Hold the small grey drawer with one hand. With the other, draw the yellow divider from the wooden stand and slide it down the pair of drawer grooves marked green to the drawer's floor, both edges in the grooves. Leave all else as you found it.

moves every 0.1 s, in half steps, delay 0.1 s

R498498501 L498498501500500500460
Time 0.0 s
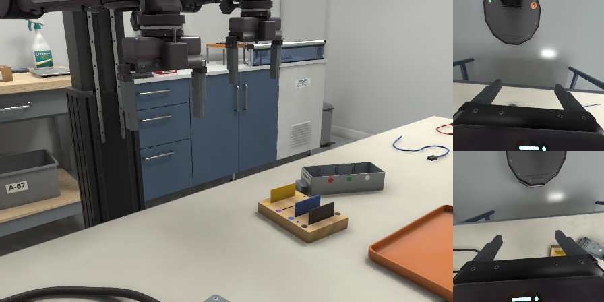C519 R476541402500600500578500563110e399489450 L515534465500600500578500563110e470485544

R498498501500528500500 L505498489500492500460
R498500501500570500500 L515498469500480500460
R500500500500596500500 L523498453500472500500
R500500500500602500500 L527498447500468500460
R498500499500602500500 L527498445500466500460
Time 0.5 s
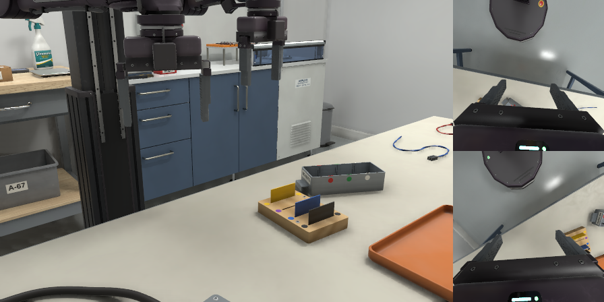C519 R476541402500600500599500512110e399489449 L519534458500600500567500575083e474487538

R498498501500602500500 L527498445498466499460
R497498503500576500500 L519496462498476499460
R497498503498532499500 L506496485500490500473e499502475
Le483500481
Le482500483
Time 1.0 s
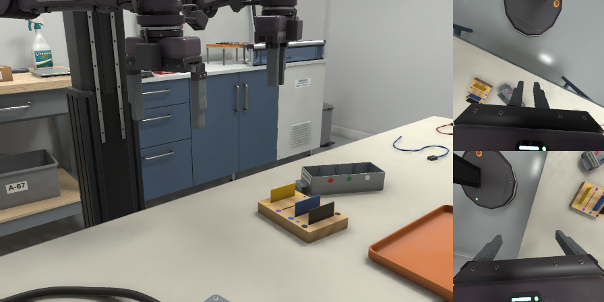C519 R475541402500600500586500450110e399489447 L524534447499600500549500587020e479489525

Le484500481
R500500500 Le485498477
Le488498476
Le488498474
Le489498472
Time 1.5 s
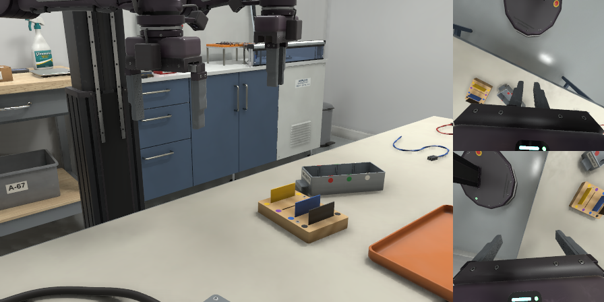C519 R476541402500600500587500450110e400489447 L524534447500600500549500587020e476489521

Le491496473
hold
Re499500510
R499498502 L499500502e502500494
Re503502513 Le502500494
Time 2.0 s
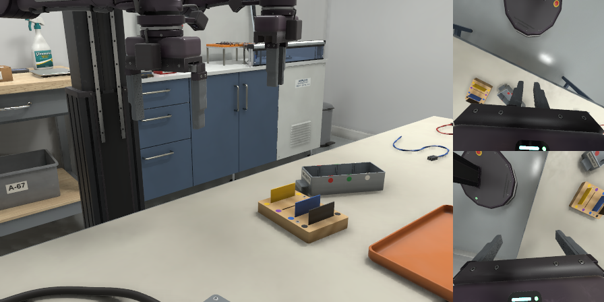C519 R475541402500600500587500450110e399489448 L524534447500600500550500587020e474488517

hold
Re507500512
hold
hold
Re515500506
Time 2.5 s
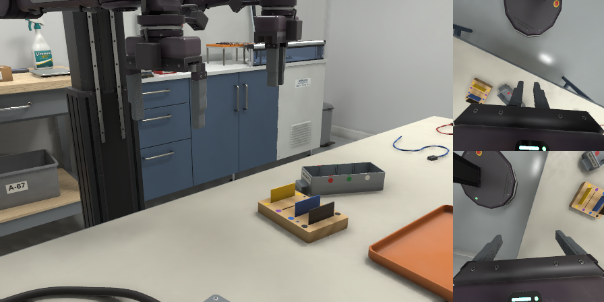C519 R476541402500600500587500450110e399489451 L524534447499600500549500587020e474488517

hold
R498498501502500501500e520498503
Re523498500
R499500502e523498498
Re522498496
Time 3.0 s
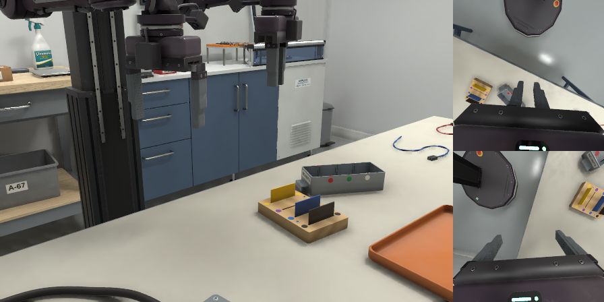C519 R475541402500600500587501450110e403489452 L524534447499600500549500587020e474488517

Re524496494
Re525496492
R499498502500500500472e527496493
R503498503503506490500e515498500 L506498485500490500500
R509496505504516478500 L519498460498476499500
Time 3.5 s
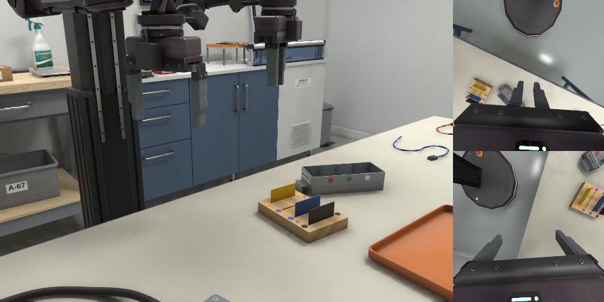C519 R476541402501600500586499449110e408488451 L524534447499600500548500587020e474488517

R513496506507520473500 L525498447499468498500
R513494504507520473500 L522496444501466498500
R515494506507522473500 L518496443500466500500
R515494506510522472500 L515496440500466500500
R513494506512522472500e498498522 L508496440498466499500
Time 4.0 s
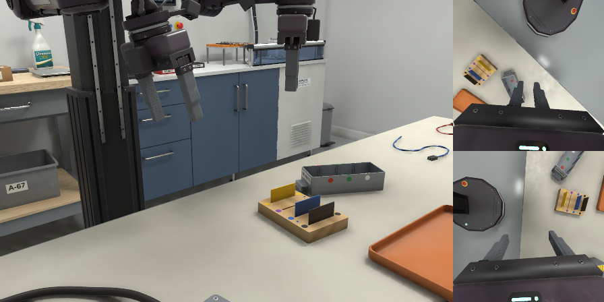C519 R480540403529596505570482431082e405488458 L530534429500600501516499599020e487487506

R513492506511522474500e498498516 L504496441498466499500
R513492506513520475500e495500509 L498498439498468499500
R513492506515522475500e496500507 L492496438498468499500
R515492506517522476500e493500502 L485496442500466500500
R515492506517520476500e494500500 L480496443500466500500
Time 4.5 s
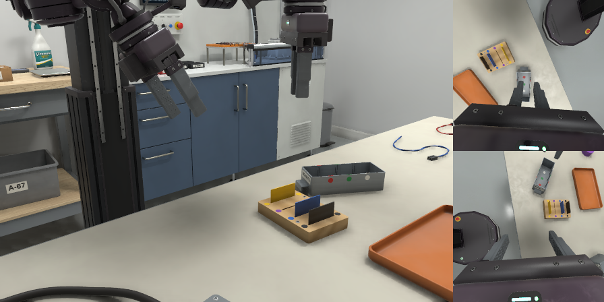C519 R485538404553585508549478415082e403488462 L529533412500600501483499599020e495482495

R513492506518520478500e497500503 L476496444498466499500
R514492508520520479500e499500504 L471496446498468499500
R515492506522522481500e498500499 L470496452498470499500
R513490506524522482500e497500497 L470496459498472499500
R513490506523520484500e502500499 L479498471500480500500
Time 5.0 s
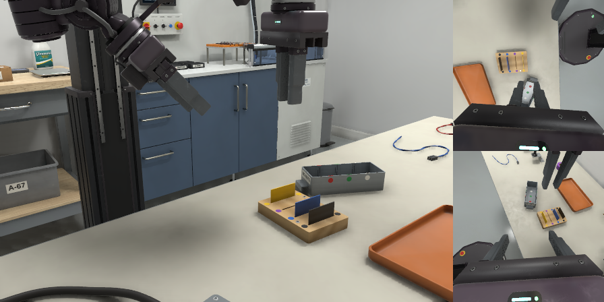C519 R489536405570570511526489404082e401488463 L522533398500600500454500589020e496477485

R512492508524520488500e504500499 L492498490
R511494507519516493500e503500497
L499498504
hold
R499498502
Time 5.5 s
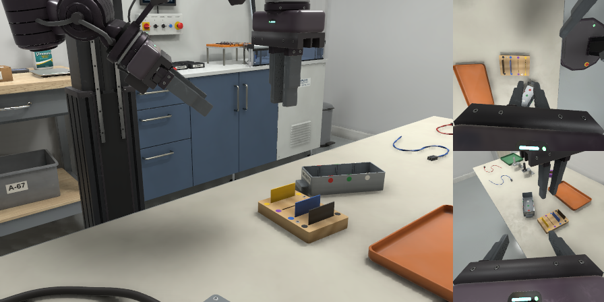C519 R491535406576564512515500401082e401488464 L521533396500600500451500587020e496476483

hold
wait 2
R499498504 L498496506
hold
hold
R499498502
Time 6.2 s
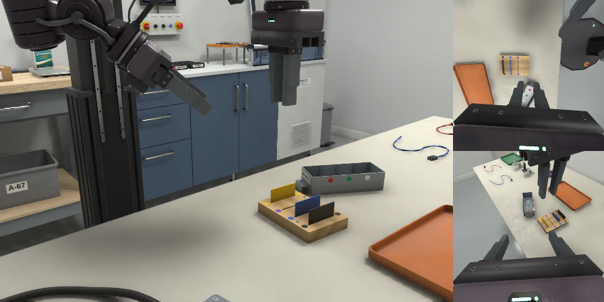C519 R491535406576564512516500401082e401488464 L521532396500600500451500587020e495476483

hold
R499500502 L499500502
R499510502e502512494 L499508502e503508497
R499524502e502528494 L499524502e503524497
R499538502e502540494 L501538504e503536497
R499548502e502542494 L499548502e503540497
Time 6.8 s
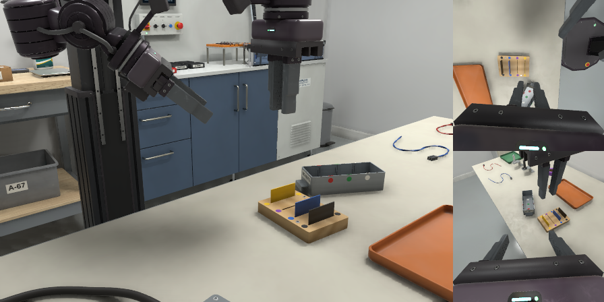C519 R491540406576564512515500401082e401493464 L521538396500600500451500587020e496481483

R499550502e502542494 L499550502e503540497
R499544502e503542497 L499544502e503538497
R499540502e503540497 L499538502e503538497
R499538502e501540496 L499536502e503538497
R499536504e501542496 L499536502e501538496
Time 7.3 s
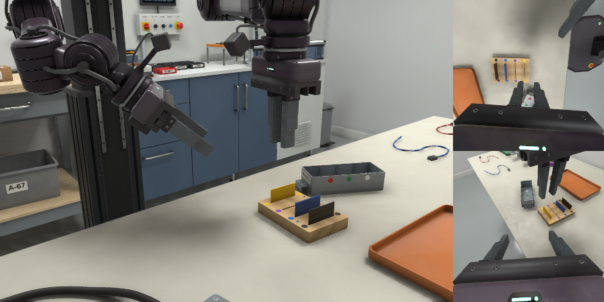C519 R491552406576564512516500401082e401503464 L521550396500600500451500587020e496491483

R499536502e503542497 L499536502e501540498
R499530502e505542495 L499530502e501540498
R499516502e504528495 L499516502e502526499
R499502502
hold
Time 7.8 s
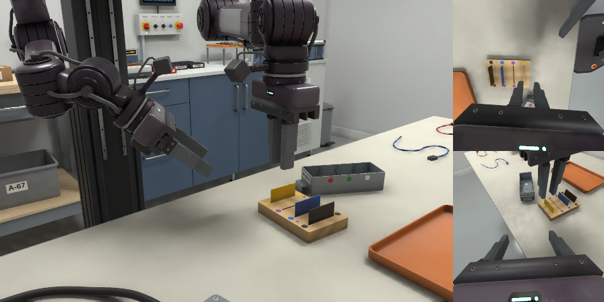C519 R491560406576564512516500401082e401513464 L521557396500600500451500587020e496501483

hold
hold
L500502500
L503512490498496499500
L507522483498492499500
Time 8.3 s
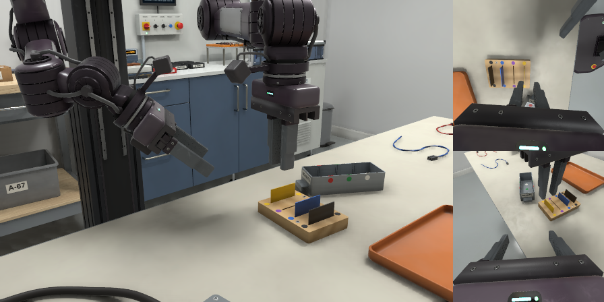C519 R491560406576564512516500401082e401513464 L521559395500600500450500587020e496501482

L505532489500492500500
L501536496500492500500
L499530502
L499520504
L499516504
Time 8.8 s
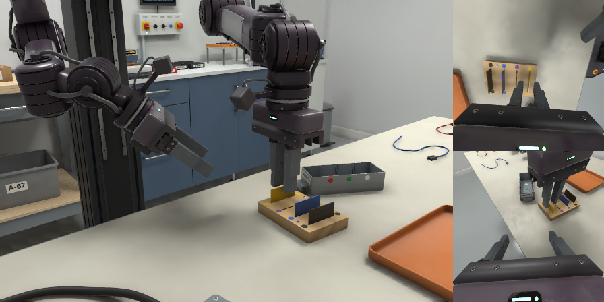C519 R491560406576564512516500401082e401513464 L522567393500600500446500584020e497498480

L501516502
hold
L499502502
hold
hold
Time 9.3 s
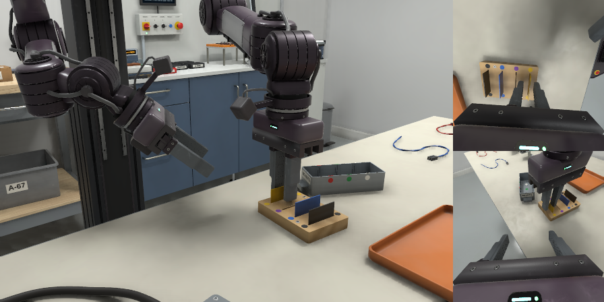C519 R491560406576564512516500401082e401513464 L522570393500600500446500584020e497498479

L499498504498500499480
hold
L499498502500500500500
hold
hold
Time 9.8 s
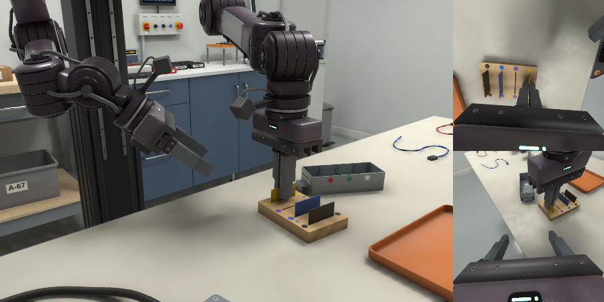C519 R491560406576564512516500401082e401513464 L522569393500600500446500584001e497498480

hold
L499496504
L499484504
L501472502500498500500
L505464505500488500500
L508460510500478500500
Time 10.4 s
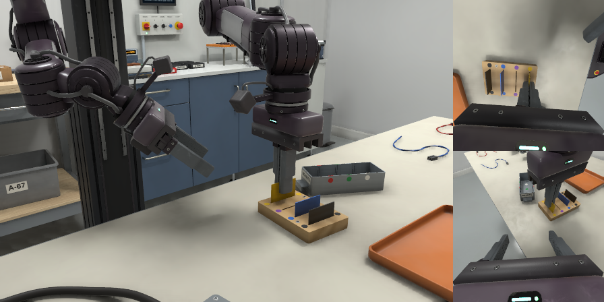C519 R491560406576564512516500401082e401513464 L522566393500600500445500584000e497499480

L514466516500470500500
L523474521500466500500
L530480525500466500500
R503500503 L532488526500466500500
R521500506e501502488 L534496528500464500500
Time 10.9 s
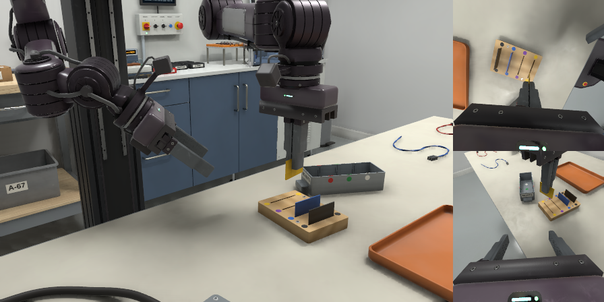C519 R491560406576564512516500401082e401513464 L527558397500600499424501565000e497501483

R543500510e511500484 L534498528500466500500
R561504511e518500480 L534498528500466500500
R577504513e524500473 L534498528500466500500
R586504513e529500469 L534500528500466500500
R589502514e535498464 L534498528500466500500
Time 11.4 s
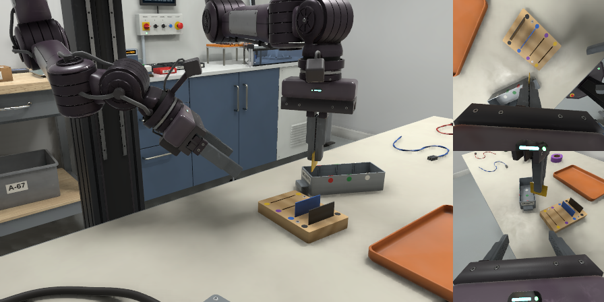C519 R507561408576564512516500401082e406513458 L538558405500600499406500533000e499503488

R591504517e537494456 L534498528502466499500
R589508516e540492451 L534500528501466498500
R581518514e542490452 L532502527500466500500
R569526513500500500500e541486449 L530504525500466500500
R551530510e534484451 L525510521500470500500
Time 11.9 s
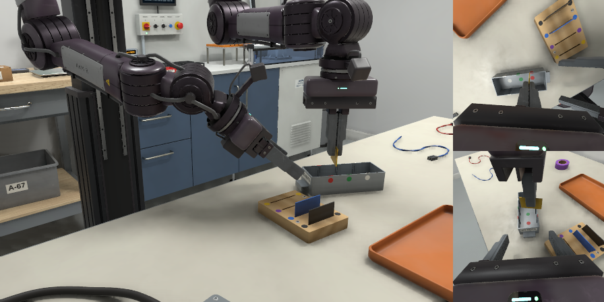C519 R530564411576564512516500401082e414512449 L547558412500600500400500503000e501504490

R534532505e528486458 L518516517500476500500
R520526503e523488469 L508510510501486498500
R513518504e518488478
L498498501
R499500502 L498500501500500500500
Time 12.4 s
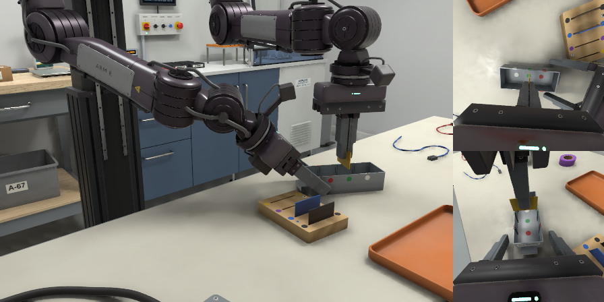C519 R540572413576564512516500401082e421508439 L551561415501600500401501485000e502504491

hold
hold
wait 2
L498496499
hold
hold
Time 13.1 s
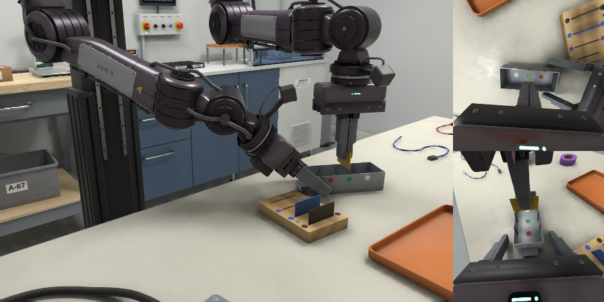C519 R540572413576564512516500401082e421508439 L551561415501600500401501485000e502504491

hold
R498498501500500500460 L498498501
R498498501500500500460
R498498499500500500460
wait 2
R498498501498500499460
R498498501498500499460
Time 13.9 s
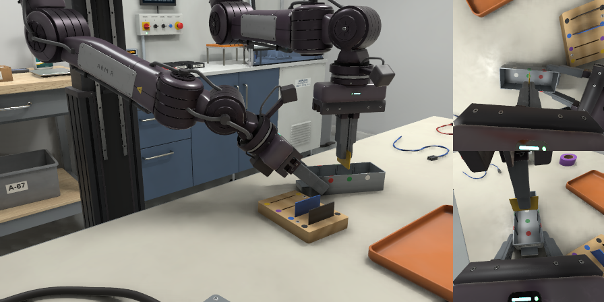C519 R540572413575564512516500401054e421508439 L551561415501600500401500485000e502504491

R498498501500500500490 L498498501
R498500501500500500490
R498498501500500500490
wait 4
L498500499500498500500
L498502499
L498504499502498501500
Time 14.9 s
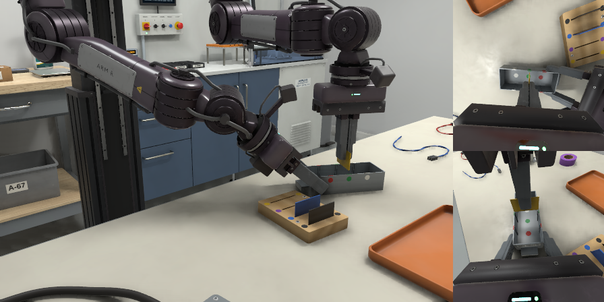C519 R540572413575565512516500401053e421508439 L551561414500600500401500484000e502504490

L498508499
L498508501
L497508503
L499510504
R499498502 L499514502
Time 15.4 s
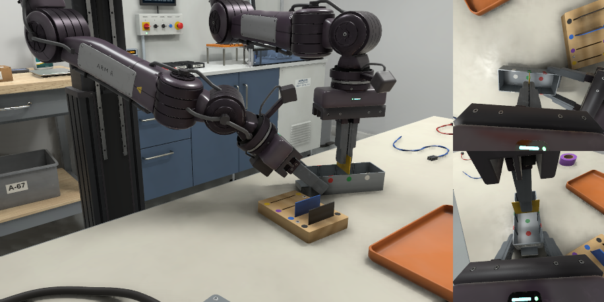C519 R540572413575565512516500401053e421508439 L551563414500600500401500483000e502503489

R498498499500500500500 L498498499500500500500
L498498501
hold
hold
hold
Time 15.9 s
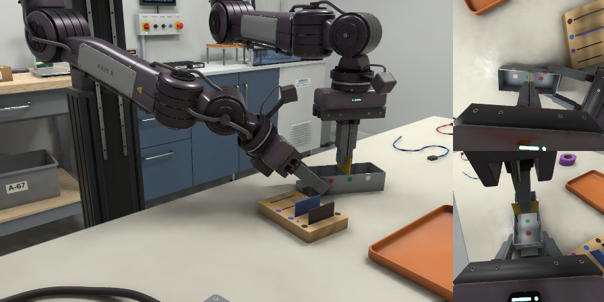C519 R540572412575564512516500401053e421508439 L551563414500600500401500483000e502503489

hold
L499490502
L499484502
hold
L498496501
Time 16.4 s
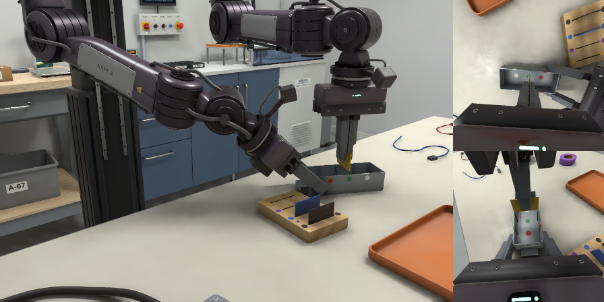C519 R540572413575564512516500401053e421508439 L551561414500600500401500483000e502503490

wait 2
L498500501500502500500
L498502501
L498504499
L498506499
L498508501
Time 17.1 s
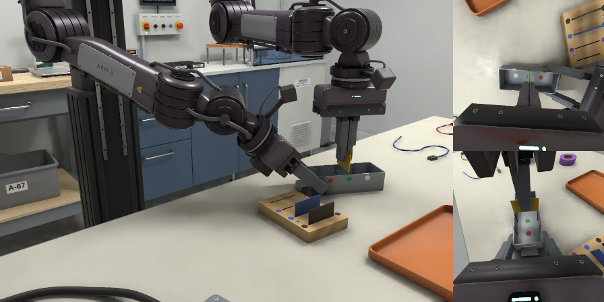C519 R540572413575564512516500401053e421508439 L551562414500600501401500484000e502503489

L497510503
L497510503
L498514501
L498492499
hold
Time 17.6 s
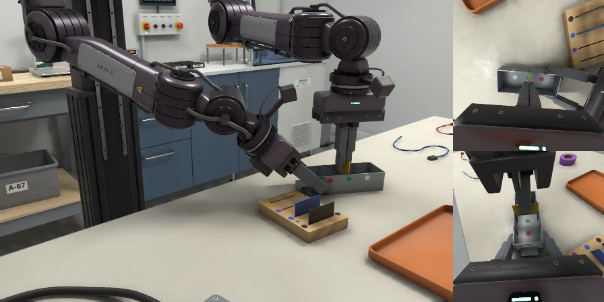C519 R540572413575565512516500401053e421508439 L551565414500600501401500484000e502503489

hold
hold
hold
hold
L499490502
L499484502
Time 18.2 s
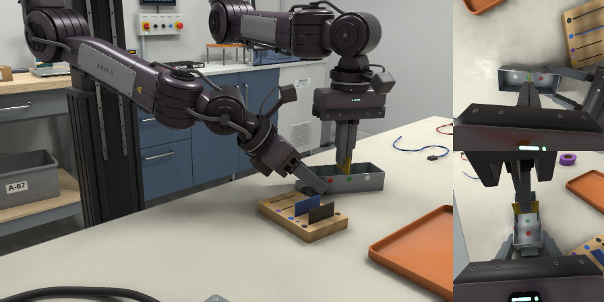C519 R540572413575565512516500401053e421508439 L551563414500600501401500484000e502503489

L499488502
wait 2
L498498501
hold
L497500503502498501500
L497502503
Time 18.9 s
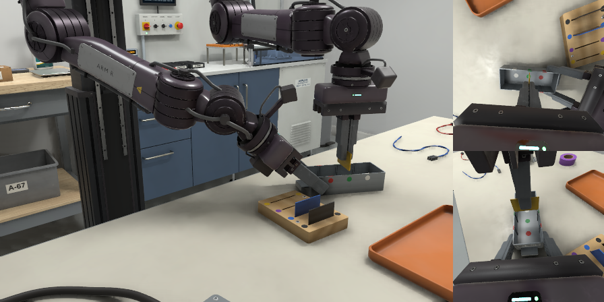C519 R540572413575565512516500401053e421508439 L551561414500600501401500484000e503503489

L498506501
L498508499
L498508501
L498508501
L498510501
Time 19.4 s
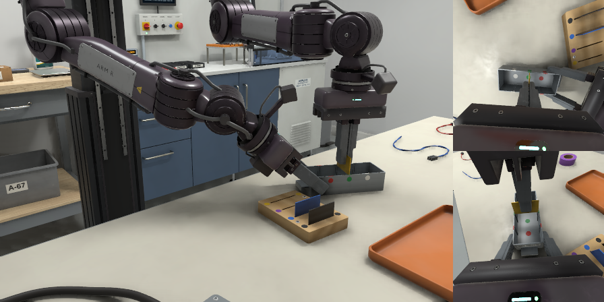C519 R540572413575565512516500401053e421508439 L551564414500600501401500483000e502503489

L498508501
L498508501
L498510501
L498508501
L498508501
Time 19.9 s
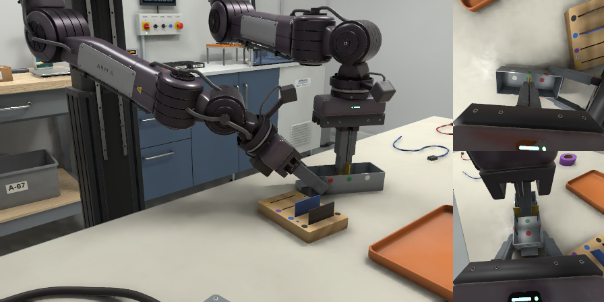C519 R540572413575565512516500401053e421508439 L551567414500600501401500483000e502503488

L498508501
L498508501
L498508501
L498508501
L498508501
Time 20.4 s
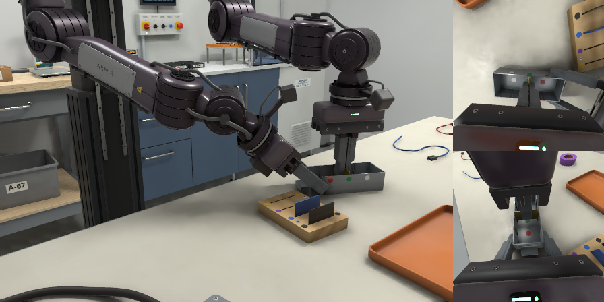C519 R540572413575565512516500401053e421508439 L551570414500600501401500483000e502502488

L498508501
L498504501
hold
hold
L498498501
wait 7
R499498502500500500523 L498498501500500500516
hold
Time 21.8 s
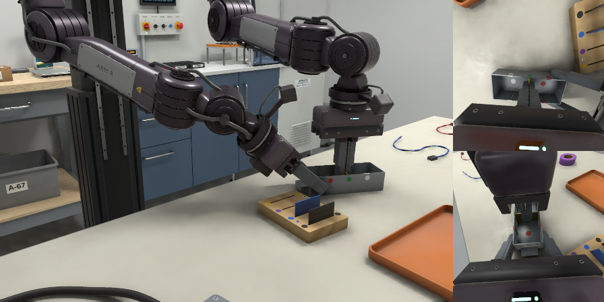C519 R540572413575565512516500401053e421508439 L551571414500600501401500483000e501502487

hold
hold
hold
hold
R494496500 L499494502
R482482497e491506512 L499480502
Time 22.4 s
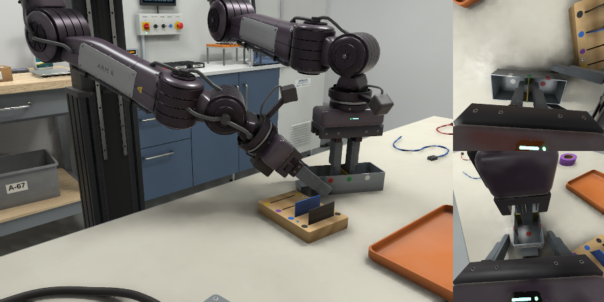C519 R540572413575565512516500401076e421508439 L551571414500600501401500484016e501502487

R468468495e482512528 L499462504
R455452496e475514539 L497442503
R446444493e471512538 L497430503
R446444491e476508533 L498430501
R455454492e485504523 L498442501
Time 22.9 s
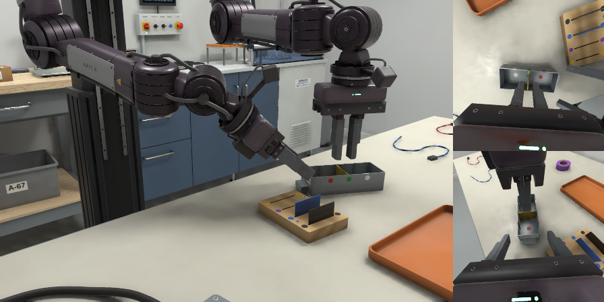C519 R531562411575565512516500401076e415511448 L551559415500600501401500483016e503503490

R474476495 L500468500
hold
L499500502
hold
hold
